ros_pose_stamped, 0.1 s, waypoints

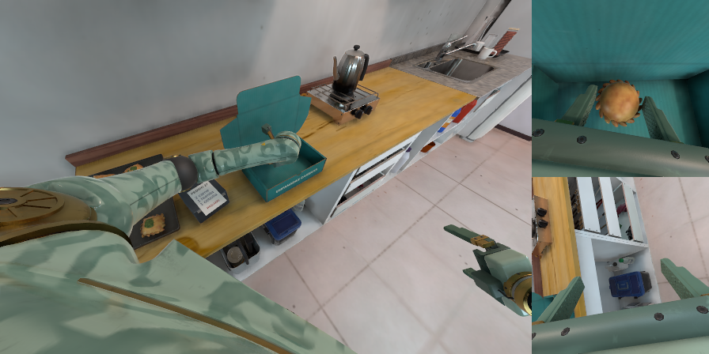R 453 -317 107, 71 19 -68, -38 -70 -61, 110. L 567 261 65, 46 46 -76, 72 -69 2, 65. Base. Head 28 50. Camera 109 36 551, 57 30 -77, 47 -88 0
right_pose: {position: {x: 0.4529, y: -0.3175, z: 0.1069}, orientation: {x: -0.860, y: 0.313, z: -0.329, w: 0.233}}
right_gripper: {position: 0.1100}
left_pose: {position: {x: 0.5672, y: 0.2613, z: 0.0646}, orientation: {x: -0.861, y: -0.374, z: -0.322, w: 0.126}}
left_gripper: {position: 0.0650}
base: {forward: 0.0000, left: 0.0000, turn_left: 0.000}
head: {pan: 0.489, tilt: 0.872}

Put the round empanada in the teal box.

right_pose: {position: {x: 0.4523, y: -0.3177, z: 0.1074}, orientation: {x: -0.860, y: 0.316, z: -0.328, w: 0.233}}
left_pose: {position: {x: 0.5670, y: 0.2600, z: 0.0252}, orientation: {x: -0.859, y: -0.377, z: -0.322, w: 0.126}}
left_gripper: {position: 0.0634}
base: {forward: 0.0002, left: -0.0001, turn_left: -0.001}
head: {pan: 0.484, tilt: 0.872}
